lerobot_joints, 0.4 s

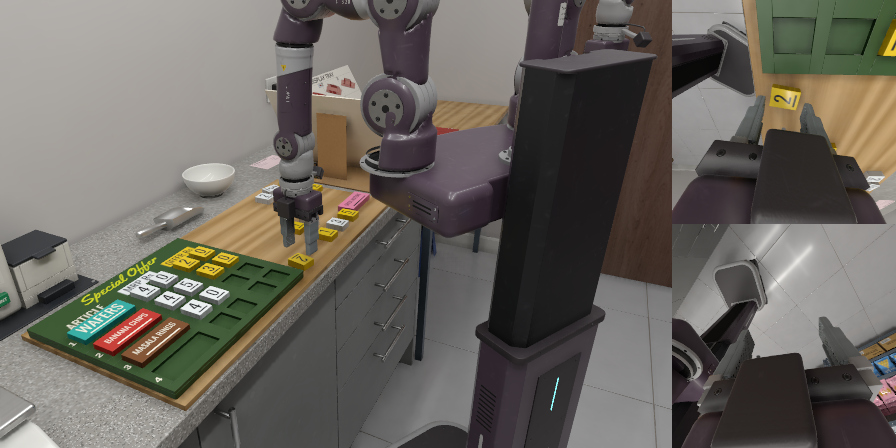R joints 82 -7 11 130 0 46 -82, 95 -431 1223, 0 0 -100, 0 -100 0, 94. L joints 29 0 74 102 -1 4 84, 247 291 975, -1 0 -100, 93 36 -1, 52. Torso joints 874. Base. Camera -610 729 1493, 76 -47 -44, -53 -85 -2
{"right_j1.pos": 81.9, "right_j2.pos": -6.8, "right_j3.pos": 10.7, "right_j4.pos": 130.3, "right_j5.pos": 0.3, "right_j6.pos": 45.7, "right_j7.pos": -81.9, "right_grip.pos": 100, "left_j1.pos": 28.6, "left_j2.pos": 0.0, "left_j3.pos": 73.9, "left_j4.pos": 102.2, "left_j5.pos": -1.5, "left_j6.pos": 4.2, "left_j7.pos": 84.1, "left_grip.pos": 55, "t1.pos": 873.6, "forward.pos": 0.0, "left.pos": 0.0, "turn_left.pos": 0.0}

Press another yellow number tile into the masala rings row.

{"right_j1.pos": 82.0, "right_j2.pos": -5.9, "right_j3.pos": 9.1, "right_j4.pos": 131.1, "right_j5.pos": 0.3, "right_j6.pos": 45.7, "right_j7.pos": -81.9, "right_grip.pos": 100, "left_j1.pos": 28.6, "left_j2.pos": 2.1, "left_j3.pos": 81.1, "left_j4.pos": 94.0, "left_j5.pos": -0.7, "left_j6.pos": 3.1, "left_j7.pos": 83.4, "left_grip.pos": 55, "t1.pos": 872.9, "forward.pos": 0.0, "left.pos": 0.0, "turn_left.pos": 0.0}
